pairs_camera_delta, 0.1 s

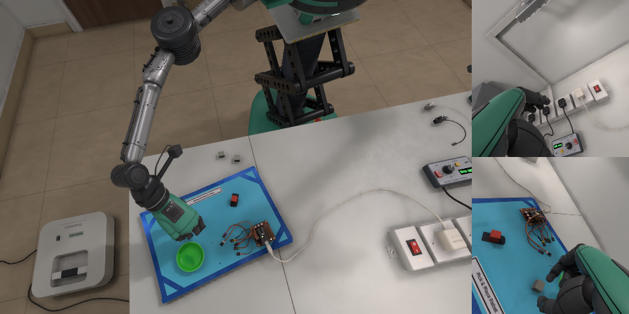R -112 169 627, 4 44 90, 79 54 -30, 12, tips 15 27 125, 15 66 125, 6 43 74, -10 40 66, -22 39 59. L 456 -115 412, 5 44 90, -37 -83 42, 96, tips 15 12 123, 21 -106 124, 4 -106 125, -13 -107 122, -28 -104 102. Base. Camera 687, -5 -44 -90

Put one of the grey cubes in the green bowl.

R: position x=+11 y=+10 z=+14 thumb thumb_x=+0 thumb_y=+0 thumb_z=-1 index index_x=+0 index_y=+0 index_z=+0 middle middle_x=+0 middle_y=+0 middle_z=-1 little little_x=+0 little_y=+0 little_z=+0
